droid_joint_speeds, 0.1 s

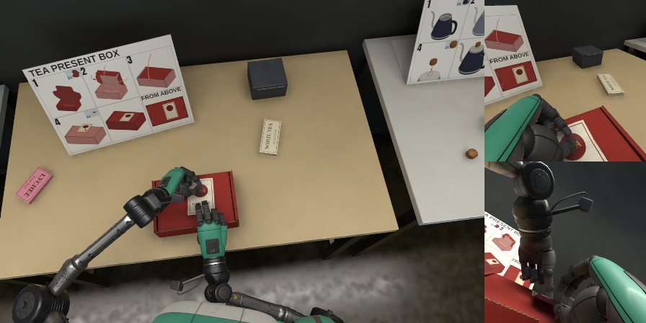R joints 23 16 -59 130 -68 -66 69, 478 21 904, 87 10 -49, 49 -9 86, 16, tips 16 31 125, 24 62 125, 7 63 125, -10 40 66, -21 39 59. L joints 72 47 -56 116 56 -60 71, 556 29 890, -1 -57 -82, -100 5 -2, 0, tips 17 -37 124, 16 -56 125, 7 -43 74, -10 -40 66, -21 -39 60. Torso joints 148. Base. Camera 190 -62 1898, 39 -4 -92, -12 -99 0

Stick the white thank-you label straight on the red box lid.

[0.00, 0.00, 0.00, 0.00, 0.00, 0.00, 0.00, 0.83, 0.000, 0.000, 0.000, 0.000, 0.000, 0.000, 0.000, 0.000, 0.000, 0.000, 0.000, 0.000, 0.000, 0.000, 0.000, 0.00, 0.00, 0.00, 0.00, 0.00, 0.00, 0.00, 0.93, -0.007, 0.010, -0.001, -0.002, -0.010, 0.000, 0.000, 0.000, 0.000, 0.000, 0.000, 0.000, 0.000, 0.000, 0.000, 0.000, 0.000, 0.000, 0.00]
